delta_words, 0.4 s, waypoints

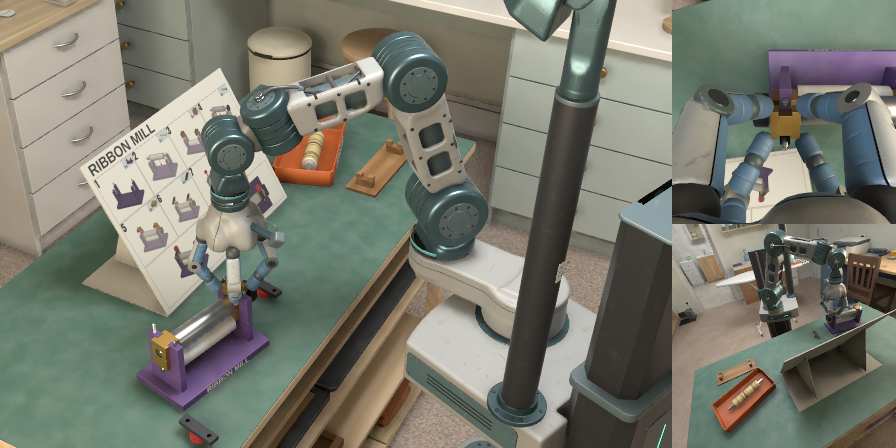R -145 964 1158, 0 100 0, -99 0 -10, 38, tips 0 -27 157, 29 0 157, 0 30 157, -28 0 157. Base. Camera 1090, 1 59 81, 100 -2 0

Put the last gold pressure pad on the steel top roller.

R down 4 close 15t500508497i488501495m500487495r512501495
